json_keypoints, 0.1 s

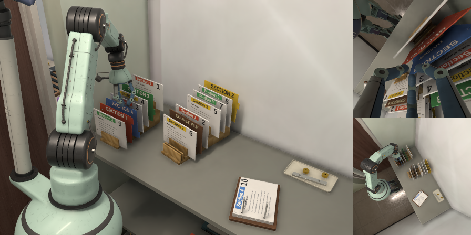R 402 211 207, -8 -20 -98, 97 22 -12, 18, tips 0 -17 146, 14 8 146, -15 8 146. Base. Camera -505 -769 949, 67 52 -53, 61 -79 0
{"arm": {"points": [411.6, 234.8, 324.4, 383.8, 207.3, 209.4, 420.2, 215.4, 204.8], "thumb": [0.0, -17.0, 146.1], "index": [14.2, 8.1, 146.5], "middle": [-14.9, 8.2, 146.3]}, "base": [0.0, 0.0, 0.000]}

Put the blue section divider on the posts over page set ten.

{"arm": {"points": [418.4, 266.9, 325.8, 396.8, 256.5, 206.7, 434.4, 260.2, 205.6], "thumb": [0.0, -16.7, 146.1], "index": [13.9, 8.2, 146.4], "middle": [-14.6, 8.2, 146.4]}}
